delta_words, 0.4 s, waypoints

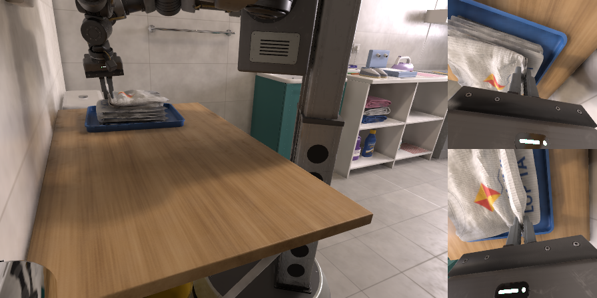R -429 209 1085, 17 96 -21, -92 7 -40, 7. L -374 209 955, -4 96 27, -92 8 -39, 7. Base. Camera 318, 2 37 93, 100 -5 0

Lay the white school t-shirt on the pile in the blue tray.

R left 8 down 12 near 4 tipleft 1 close 3 L left 8 down 13 near 4 tipaway 0 close 2 B501500500
